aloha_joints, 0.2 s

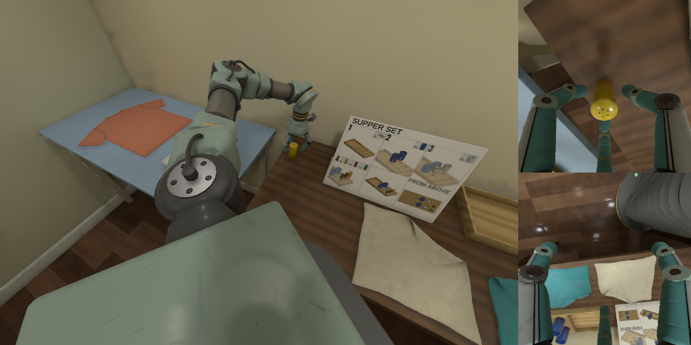R joints 96 49 -72 123 -125 135 116, 392 -223 278, 0 0 -100, 0 100 0, 142, tips 0 -82 147, 71 41 147, -71 41 147. L joints 96 72 -115 80 -109 84 -65, 451 552 71, 0 0 -100, 66 -75 0, 58, tips 0 37 146, 32 -19 147, -32 -18 147. Torso joints 372. Base. Head 65 50. Camera 58 72 603, 27 59 -77, 91 -42 0
[1.667, 1.249, -2.004, 1.398, -1.902, 1.466, -1.140, 0.41, 0.000, 0.037, 0.146, 0.032, -0.019, 0.147, -0.032, -0.018, 0.147, 1.667, 0.861, -1.261, 2.148, -2.178, 2.351, 2.030, 1.00, 0.000, -0.082, 0.147, 0.071, 0.041, 0.147, -0.071, 0.041, 0.147, 0.372, 0.000, 0.000, 0.000, 1.139, 0.869]

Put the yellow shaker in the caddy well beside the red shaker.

[1.655, 1.246, -2.002, 1.396, -1.899, 1.453, -1.133, 0.41, 0.000, 0.037, 0.146, 0.032, -0.019, 0.147, -0.032, -0.019, 0.147, 1.667, 0.861, -1.261, 2.148, -2.178, 2.351, 2.030, 1.00, 0.000, -0.082, 0.147, 0.071, 0.041, 0.147, -0.071, 0.041, 0.147, 0.372, 0.000, 0.000, 0.000, 1.139, 0.869]
